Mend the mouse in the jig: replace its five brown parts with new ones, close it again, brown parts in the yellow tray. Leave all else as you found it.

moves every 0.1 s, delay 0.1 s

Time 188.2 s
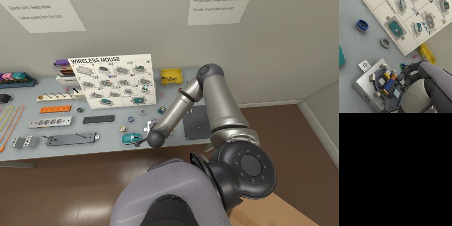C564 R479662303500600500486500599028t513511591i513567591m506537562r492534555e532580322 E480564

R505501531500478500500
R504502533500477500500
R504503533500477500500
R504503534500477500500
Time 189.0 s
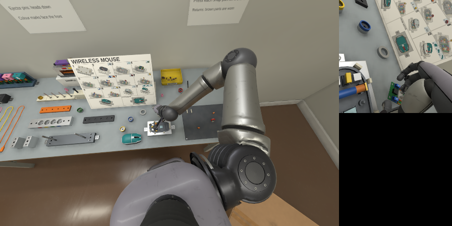C564 R482663325501600499437501578028t513511591i513567591m506537562r492534555e548566320 E480564

R503511528500480500500
R503515520500486500500
R501516512500491500500
R500512504
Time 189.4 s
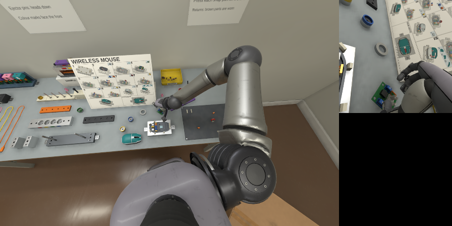C564 R483667336501600500420501560028t513511591i513567591m506537562r492534555e549565320 E480564

hold
R499501499
hold
hold
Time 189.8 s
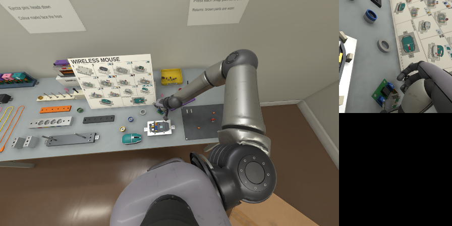C564 R484670337501600500418501557028t513511591i513567591m506537562r492534555e549567320 E480564

R500504499501501501500i500501500
R500508499501502501500
R500512499
R500513499e503515500
R499511499e502512500
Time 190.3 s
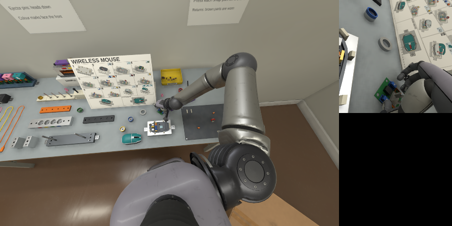C564 R484672337500600500419500558029t513511591i513568591m506537562r492534555e550570320 E480564

R499508499
hold
hold
hold
